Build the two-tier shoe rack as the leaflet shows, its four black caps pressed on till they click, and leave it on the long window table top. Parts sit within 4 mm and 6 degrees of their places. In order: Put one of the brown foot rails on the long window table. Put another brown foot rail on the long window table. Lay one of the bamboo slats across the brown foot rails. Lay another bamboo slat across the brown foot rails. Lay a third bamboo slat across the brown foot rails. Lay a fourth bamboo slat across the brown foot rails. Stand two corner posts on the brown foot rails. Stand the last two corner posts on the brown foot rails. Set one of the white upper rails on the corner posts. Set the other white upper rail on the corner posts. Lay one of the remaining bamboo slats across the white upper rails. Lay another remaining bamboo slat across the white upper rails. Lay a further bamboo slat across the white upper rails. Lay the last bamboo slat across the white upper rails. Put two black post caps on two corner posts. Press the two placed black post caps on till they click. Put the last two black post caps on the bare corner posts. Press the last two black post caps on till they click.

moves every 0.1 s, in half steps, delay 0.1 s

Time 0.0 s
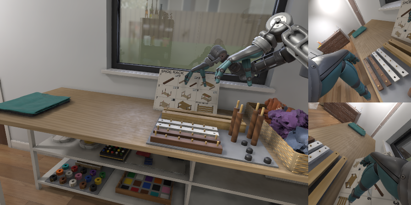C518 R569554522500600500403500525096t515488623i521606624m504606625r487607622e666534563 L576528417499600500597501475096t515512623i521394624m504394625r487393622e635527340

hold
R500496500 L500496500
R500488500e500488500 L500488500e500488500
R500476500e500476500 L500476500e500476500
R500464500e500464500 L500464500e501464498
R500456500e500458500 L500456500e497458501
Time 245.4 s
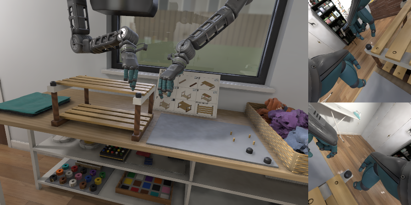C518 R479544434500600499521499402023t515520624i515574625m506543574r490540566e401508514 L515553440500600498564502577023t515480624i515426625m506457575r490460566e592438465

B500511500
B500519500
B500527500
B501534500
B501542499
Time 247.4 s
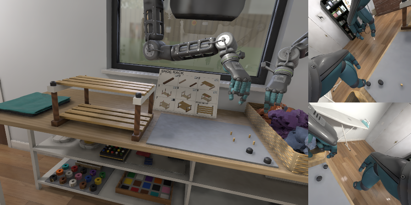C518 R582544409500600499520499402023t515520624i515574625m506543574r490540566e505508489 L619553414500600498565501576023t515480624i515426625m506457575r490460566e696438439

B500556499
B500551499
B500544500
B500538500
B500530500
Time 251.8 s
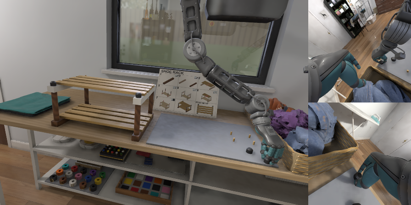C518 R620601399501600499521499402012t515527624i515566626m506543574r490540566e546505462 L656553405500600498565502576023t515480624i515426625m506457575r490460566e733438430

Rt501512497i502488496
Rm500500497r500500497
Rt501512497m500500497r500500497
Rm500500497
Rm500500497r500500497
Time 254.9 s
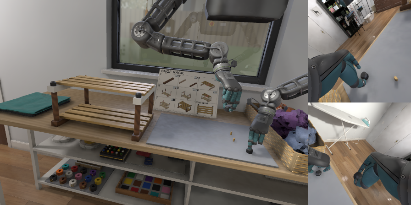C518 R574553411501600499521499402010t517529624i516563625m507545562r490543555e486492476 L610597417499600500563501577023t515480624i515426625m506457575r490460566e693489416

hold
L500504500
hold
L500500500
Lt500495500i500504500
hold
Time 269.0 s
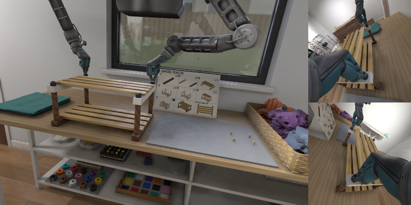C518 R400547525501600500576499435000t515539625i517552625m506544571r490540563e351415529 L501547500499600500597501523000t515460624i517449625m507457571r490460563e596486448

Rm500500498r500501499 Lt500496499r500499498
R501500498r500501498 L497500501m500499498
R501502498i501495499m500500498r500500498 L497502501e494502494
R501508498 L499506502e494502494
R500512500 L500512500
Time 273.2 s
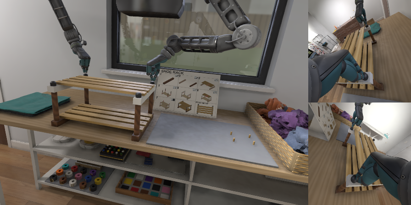C518 R400547525501600500576499435000t514538624i518548625m506544569r490541561e351415529 L501547500499600500597501523000t514462625i518451625m507457572r490459564e595486448

Rm500500499r500500499 Lt500497499
Rm500500499
hold
Lt501496499
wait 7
R500498500i501502500 L500496500i500498500
R502482505t500499499i500506501 L502482505t500501499i499494501
R502466513t500485501i499521504m500500503r500500503 L504468514t500515501i498480503m500500501r500500501
R508458534t500471501i498535503m500500505r500499505 L508460534t500528500i498466502m500500502r500500502
R514460553t501471500i498536500m500500505r500499505 L513460555t500529500i498465500e514512549
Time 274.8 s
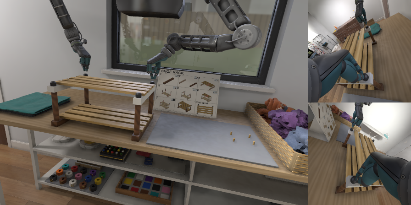C518 R400543526501600500576499435000t514534624i518553626m506544569r490541561e351411528 L501543501499600500597501523000t514466624i517446626m507457572r490459564e596486448

R516466566i498523497 L516464566t500518499i499479497e514516558
R514472562t501493499 L515470561t501507499i500492498e517512560
R511480547t500499500i499502498 L510478544499500502500i500499499e514506549
R508486532 L509486533e513500539
R506494515t500501500i500499500 L505494516e507500520
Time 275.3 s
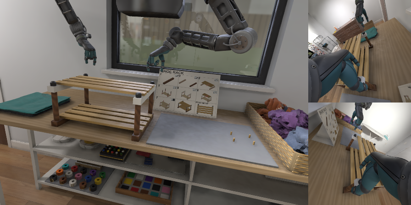C518 R403535540501600500576499435044t515506624i515587626m506544574r490540566e352407528 L504535515499600500597501523043t515493624i515413626m507457574r490459566e599489461

Lt500499500
Rt500501500
Li500501500
Rt500501501i500499500
hold
R499508502495498502500t500505500i500495500
R502522505489492503500t500504500
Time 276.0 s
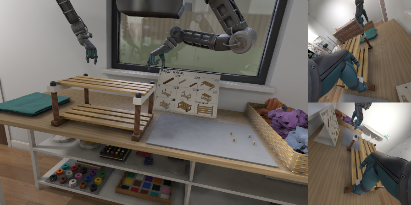C518 R404535542501600500576499435041t515508625i515585626m506544574r490540566e352407528 L505534517499600499597502523041t515492624i515414626m507457574r490459566e600489464

R503540511483488506500i499495500
R505554512476484510500t500503500i500495500
R506564515473480512500t500503500i500495500
R505566516472478514500t500503500i500495500
R503570515472480514500t500504500i500495500
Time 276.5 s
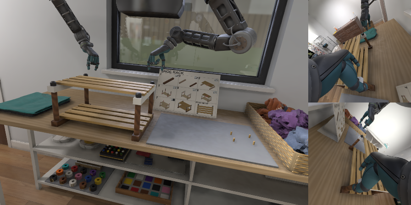C518 R405547544495598480584493447032t515514624i515577626m506544574r490540566e351422531 L505534517499600500597501523041t515492624i515414626m507457574r490459566e600489464

R502574513470480513500t500504500i500495500
R502582508471480511500t500504500i500495500
R502588505473480512500t500504500i500495500
R500594500475480512500t500504500i500494500e531604501
R498598495475482512500t500505500i500494500
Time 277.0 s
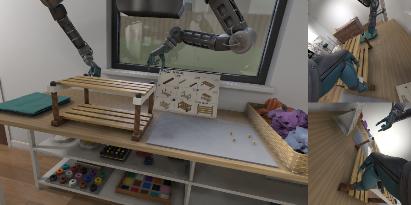C518 R405567545491589454593491464022t515519624i515569626m506544574r490540566e354448534 L505534517499600500597501523041t515492624i515414626m507457574r490459566e600489464

R495600488478482511500t500505500i500494500
R497600489478484511500t500505500i500494500
R496590486481486510500t500505500i500494500
R495574484487492507500t500505500i501494500
R490558481494496506500t500505500i501494500
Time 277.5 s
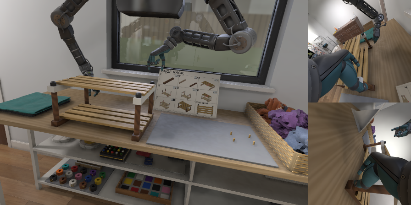C518 R405591541492577437598493480010t515526625i515560626m507544574r490540566e367473535 L505534517499600500597501523041t515492624i515414626m507457574r490459566e600489464

R490548476498498504500t500505500i501494500
R493540476499498502500t500505500i501494500
R495534477t500505500i501495499
R496524482t500506500
R499512490t500506500
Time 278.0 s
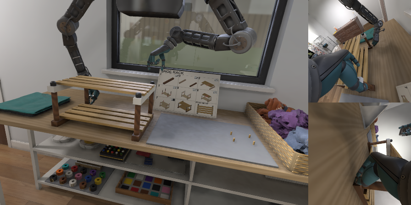C518 R403602536492575435598495482000t515534625i517551625m506544574r490540566e375483534 L505534517499600499597501523041t515492624i515414626m507457574r490459566e600489464

R499504497t500506500
R499500502t500506499
Ri500497499
R501500498t501513495i502487495m500500498r500501498
R505500496t501506498i501494498m500500497r500500497
R507500492t500504499i500496499m500500497r500500497
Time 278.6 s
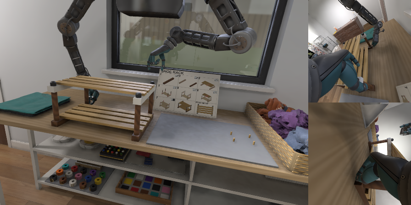C518 R403603535492575435598495482000t515541624i517551625m506544574r490540566e376484533 L505534517499600500597502523041t515492624i515414626m507457574r490459566e600489464

R509500491m500500497r500500497
R507500492m500500497r500500497
R502500492r500501498
R499500493
R499500493
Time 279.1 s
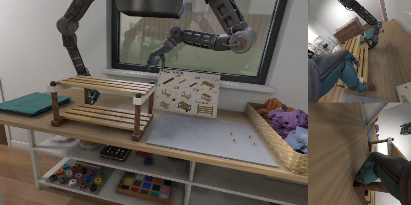C518 R404603533492575435598495481000t514540625i517551626m507544569r490541561e375484532 L505534517499600499597502523041t515492624i515414626m507457574r490459566e600489464

R499500493
Rt500504498
Rt501514494i503486494
Rt502524489i505477489m500500499r500500499
Rt502524489i504477488m500500497r500501497
R498500495t501515493i501486493
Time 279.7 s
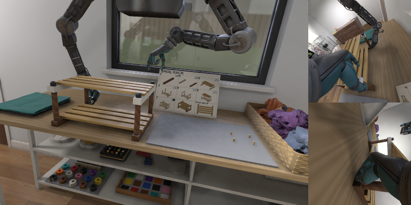C518 R404603532492576435598495481000t515541624i518549625m507544568r490541560e374483532 L505534517499600500597502523041t515492624i515414626m507457574r490459566e600489464

R498500492t500506497i501495498m500500497r500501497
Rt500501499i501500500m500500497r500501498
R499500490m500501499r499500500
Rt499501499m500501502r500499502
R496502491t500511495i502489495m500500503r500499503
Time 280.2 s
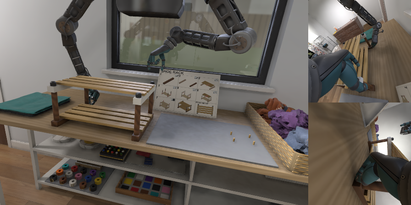C518 R404602532492576435598495482000t516540623i518552626m507544564r490542557e374483532 L505534517499600500597502523041t515492624i515414626m507457574r490459566e600489464

Rt501520490i504479489r500500501
Rt502524487i505476486m500500499r500501499
Rt500516492i503484492m500500497r500501497
Rt498493501i500506502m500499508r500498508
R500500491
R499500490t498493501i501506502
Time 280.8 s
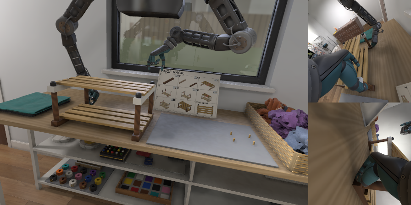C518 R404603532492576435598495482000t516541622i517551625m507543566r490542559e374483532 L505534517499600500597502523041t515492624i515414626m507457574r490459566e600489464

R495500488i501502501
Rt498494502i500499500
Rt497490502i499499499
R496502491t498501499i501489495m500500499r500500498
Rt499512495i503479490m500500497r500500497
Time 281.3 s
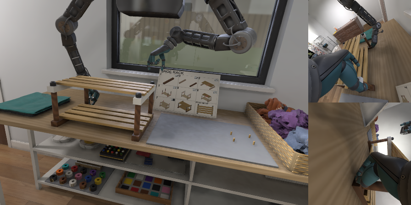C518 R404602531492576435598495482000t518538622i517555626m507543574r490540566e374483532 L505534517499600500597501523041t515492624i515414626m507457574r490459566e600489464

Rt500520492i505475487r500500497
R498496508t500514495i504481491
R502486533t498495501i500503499m500500501r500500501
R509462555t498474504i499527502m500500503r500500503
R514432562t498468503i498536502
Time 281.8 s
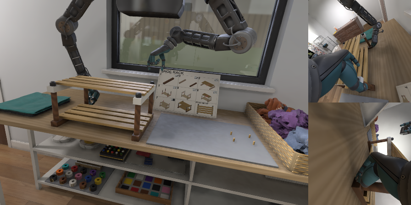C518 R405601535492575435598495482000t517538621i517551624m507543572r490540564e373482534 L505534517499600499597502523041t515492624i515414626m507457574r490459566e600489464

R512408552
R509398542i499513499
R508410532t500497500
R507432520
R505460512
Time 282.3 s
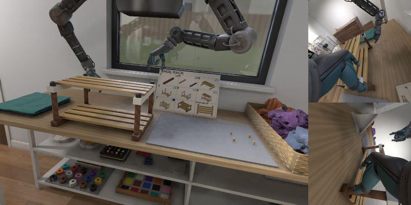C518 R407580546491576435598495481041t515508624i515585625m507543574r490540566e364468536 L505534517498600500597502523041t515492624i515414626m507457574r490459566e600489464

R502482505
hold
hold
hold
hold
R498520495496496500500
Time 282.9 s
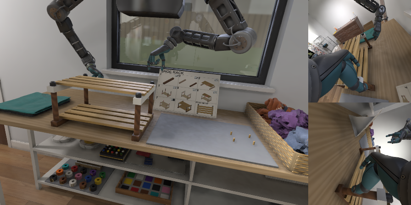C518 R407575547492575435598495482041t515509624i515586625m507543574r490540566e362464537 L505534517499600500597502523041t515492624i515414626m507457574r490459566e600489464

R493542487490490501500
R491566479485484503500
R487576474480482503500
R488578473480482503500
R489570471485484503500
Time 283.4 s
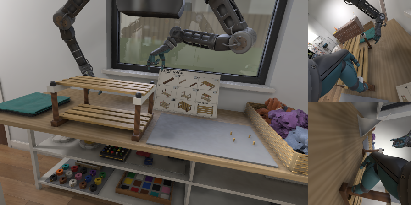C518 R406588543499567426600494493041t515509624i515586625m507543574r490540566e369475536 L505534517499600500597501523041t515492624i515414626m507457574r490459566e600489464

R489556471489488503500
R489542471495492502500
R490530469497496501500
R489524466
R491520467
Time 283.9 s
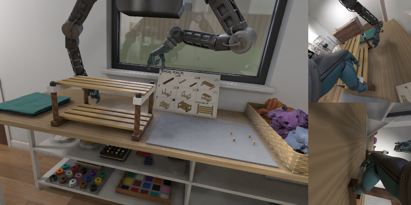C518 R403600535505561421600495502041t515509624i515586625m507543574r490540566e380488535 L505534517499600500597501523041t515492624i515414626m507457574r490459566e600489464

R494518474
R496510486
R498504495
L500500500
R500500500
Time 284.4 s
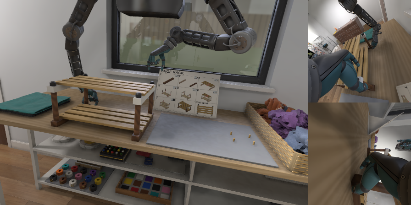C518 R402603530504561421600496502041t515509624i515586625m507543574r490540566e382490533 L505534517499600500597502523041t515492624i515414626m507457574r490459566e600489464

hold
R503500499
R507500499
R510500499
R508500498
R506500497
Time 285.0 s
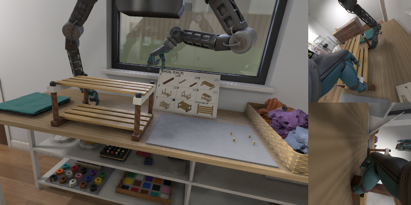C518 R404603530504561421600496502041t515508624i515586625m507543574r490540566e382490533 L505534517499600499597502523041t515492624i515414626m507457574r490459566e600489464

R508500498
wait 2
Rt499504500
hold
R503500499t499505500
R505500498
Rt499506500
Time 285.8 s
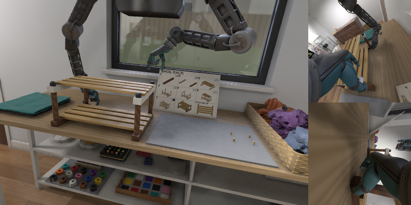C518 R404603530504561421600496502044t515506624i515586625m507543574r490540566e382489532 L505534517499600500597502523041t515492624i515414626m507457574r490459566e600489464

R507500499
R508500498t499507500
hold
hold
Rt498507500
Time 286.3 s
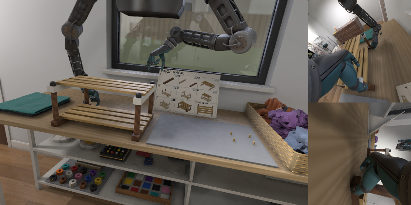C518 R405603529504561421600496502043t516507624i515586625m507543574r490540566e381489532 L505534517498600500597502523041t515492624i515414626m507457574r490459566e600489464

hold
R504500502t498508500
R496496516
R492488532
R499472552503502499500
R507454561504506500500
R515432556512512500500t501496500
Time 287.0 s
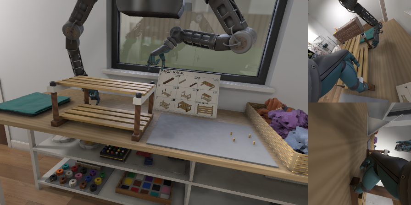C518 R404600535504562421600495501036t514514624i515586625m507543574r490540566e381488535 L505534517499600500597502523041t515492624i515414626m507457574r490459566e600489464

R515414540517518498500t501495500
R513410526520520497500t501495500
R514418519518520496500
R515438515514516496500
R509458509509510496500
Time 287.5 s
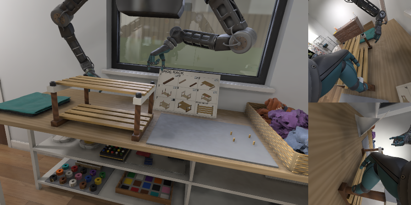C518 R407581545493572431599495486040t515509624i515586625m507543574r490540566e365470537 L505534517498600500597502523041t515492624i515414626m507457574r490459566e600489464

R504480505
hold
hold
R500500500
hold
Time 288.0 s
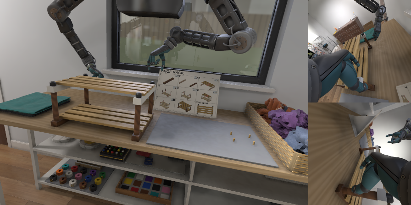C518 R408575547492575434598494481040t515509624i515586625m507543574r490540566e362465537 L505534517499600499597502523041t515492624i515414626m507457574r490459566e600489464

hold
hold
hold
hold
hold
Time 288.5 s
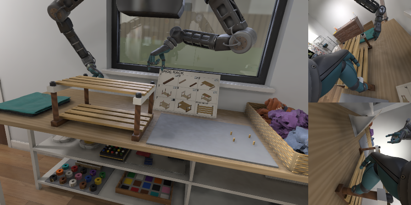C518 R408575547492575434598494481040t515509624i515586625m507543574r490540566e362465537 L505534517499600500597502523041t515492624i515414626m507457574r490459566e600489464

done
